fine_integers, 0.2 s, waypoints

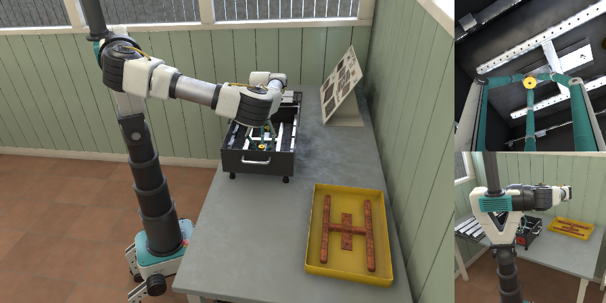R 489 -74 86, 0 -1 -100, 100 9 0, 34, tips 0 -23 199, 20 12 200, -20 12 199. Base. Camera 72 -1204 908, 19 80 -57, 95 -28 -9
48871,-7446,8646,21137,23133,-36,3366,0,-2307,19909,1981,1208,19960,-2010,1200,19918,0,0,0

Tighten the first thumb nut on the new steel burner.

48776,-7433,8633,11985,29053,-18,3050,0,-2107,19909,1781,1008,19960,-1810,1100,19918,-2,-14,-1
